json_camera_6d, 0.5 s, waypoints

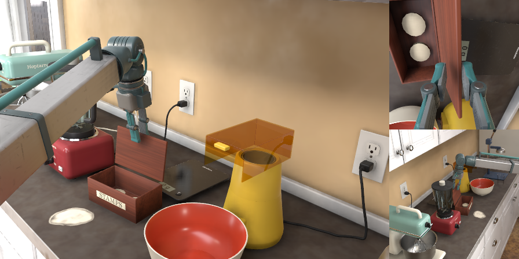R -146 12 999, 7 87 49, 59 -44 68, 20. Camera 555, 4 -94 -35
{"arm": {"position": [-0.146, 0.012, 0.999], "rotation": [-0.807, -0.237, 0.540, 0.585, -0.435, 0.684], "gripper": 0.020}}

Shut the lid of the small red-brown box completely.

{"arm": {"position": [-0.179, 0.036, 0.961], "rotation": [-0.807, -0.238, 0.540, 0.540, -0.668, 0.512], "gripper": 0.020}}
